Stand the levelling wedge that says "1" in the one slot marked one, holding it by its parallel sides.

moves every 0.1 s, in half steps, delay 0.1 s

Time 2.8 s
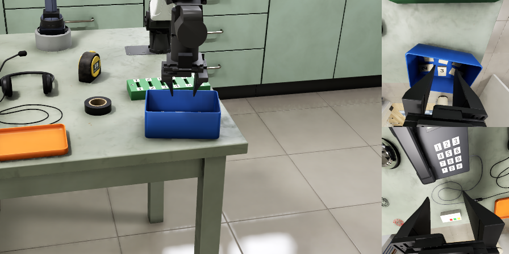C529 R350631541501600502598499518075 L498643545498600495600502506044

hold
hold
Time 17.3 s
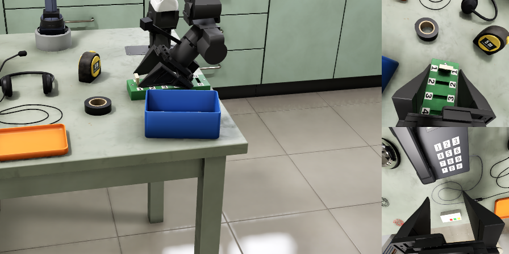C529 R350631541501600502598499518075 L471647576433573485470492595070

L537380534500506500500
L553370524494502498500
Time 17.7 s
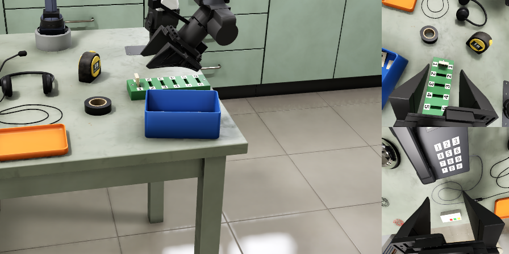C529 R350631541501600502598499518075 L477633577434573483470495595070

L524456509
L510478510
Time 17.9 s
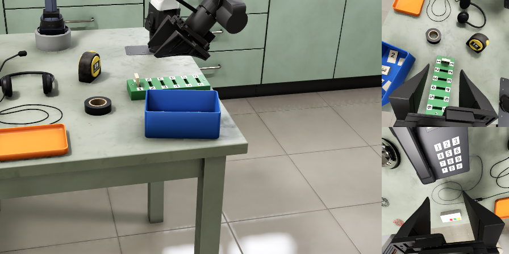C529 R350631541501600502598499518075 L481627577435573481469497595070

hold
hold
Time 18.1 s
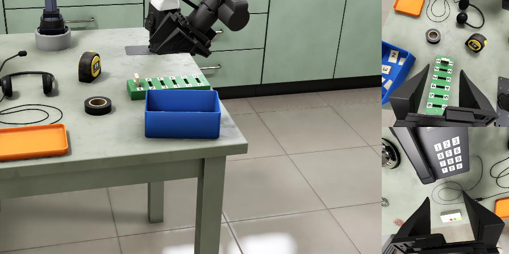C529 R350631541501600502598499518075 L481626578434573482469496595070

hold
hold
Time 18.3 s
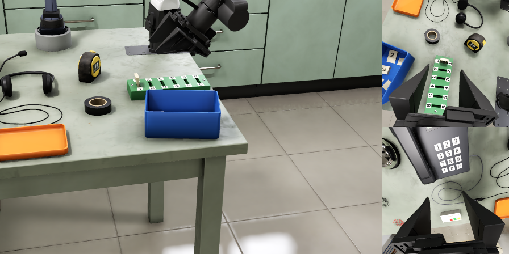C529 R350631541501600502598499518075 L481626578434573482470495595070

hold
hold
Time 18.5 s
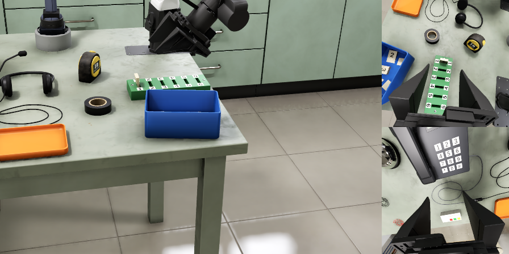C529 R350631541501600502598499518075 L481626578434573482470495595070

hold
hold
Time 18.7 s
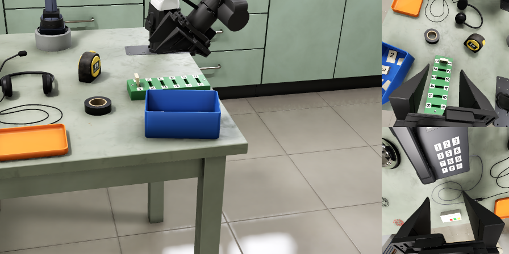C529 R350631541501600502598499518075 L481626578434573482470495595070

hold
hold
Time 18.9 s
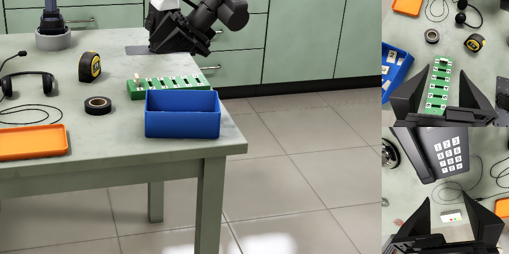C529 R350631541501600502598499518075 L481626578434573482470495595070

done
